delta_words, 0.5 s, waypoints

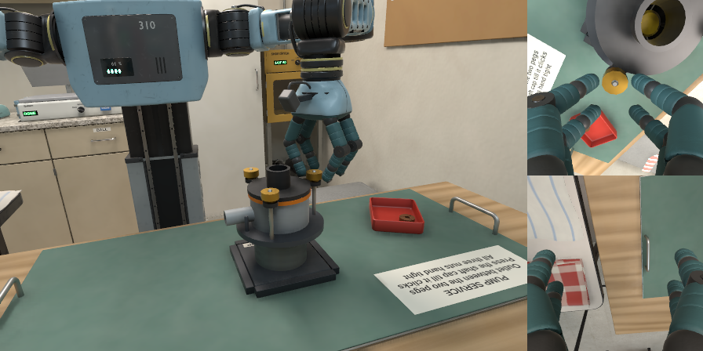R -459 79 423, 0 100 0, 99 0 17, 112, tips 19 -66 131, 19 66 131, -19 66 131, -19 -66 131. L 82 166 506, 0 100 0, -75 0 66, 30, tips 19 23 131, 19 -23 131, -19 -23 131, -19 23 131. Base. Camera 322, -1 33 94, 100 4 0

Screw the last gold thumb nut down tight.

R right 0 L down 1 close 12t500493500i500507500m500507500r500492500 B500500500
